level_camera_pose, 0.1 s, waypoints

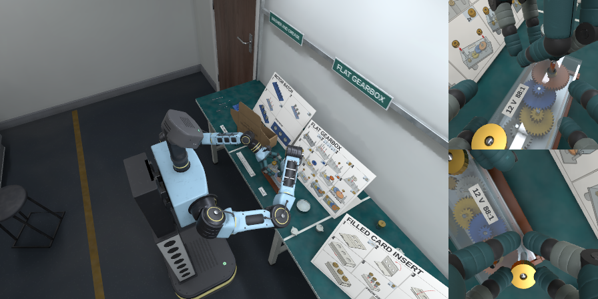R 273 1160 794, 1 99 14, 100 0 -5, 1, tips 19 -9 128, 19 8 128, -19 17 130, -19 -17 131. L 224 1171 848, 66 53 -53, -63 0 -78, 75, tips 19 45 131, 19 -46 131, -19 -40 132, -19 40 132. Base. Camera 1259, -3 76 64, 100 4 0
R568790449501599514600500495001t500500500i500500500m500500500r500500500 L556793462566553447437500422075t500500500i500500500m500500500r500500500 B500500500

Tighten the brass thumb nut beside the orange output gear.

R568790448502599514600500491000t500502499i500496498m500486495r500515494 L556793462566553446437500422075m500514499r500485499
